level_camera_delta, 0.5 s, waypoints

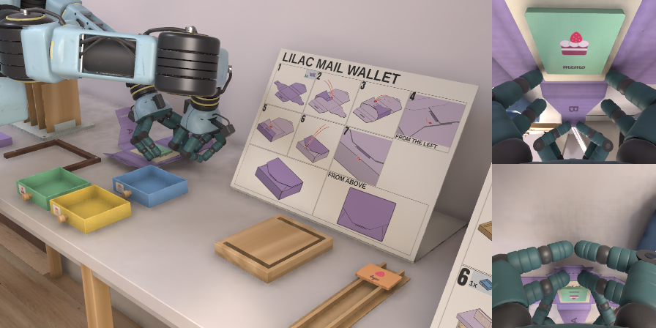R -108 495 1223, -16 97 16, -70 0 -71, 0, tips 19 -8 110, 19 8 109, -19 11 109, -19 -12 109. L -178 501 1294, 38 85 -37, 71 0 71, 64, tips 19 40 124, 19 -40 124, -19 -41 124, -19 40 124. Base. Camera 521, 0 38 92, 100 0 0

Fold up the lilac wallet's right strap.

R498522502515500515501t500505499i500495499m500494499r500506499 L500507500500500500504t500500500i500497500m500500500r500500500 B500500500
